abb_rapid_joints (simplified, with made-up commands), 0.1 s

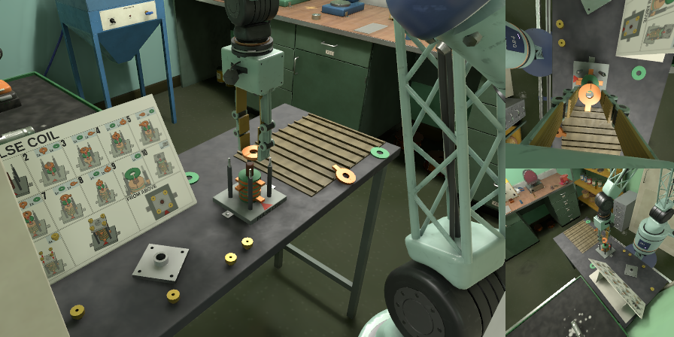R joints 27 14 122 -2 44 -101, 532 -258 160, -1 -2 -100, 97 -24 0, 56. Torso joints 15. Base. Camera 57 509 693, 44 -71 -55, -85 -53 0
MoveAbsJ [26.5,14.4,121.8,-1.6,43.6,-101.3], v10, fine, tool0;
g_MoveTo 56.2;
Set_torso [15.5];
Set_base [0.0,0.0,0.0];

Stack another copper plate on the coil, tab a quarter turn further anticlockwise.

MoveAbsJ [25.6,14.8,122.9,-0.7,42.2,-103.5], v150, fine, tool0;
g_MoveTo 46.2;
Set_base [-0.1,-0.1,0.0];
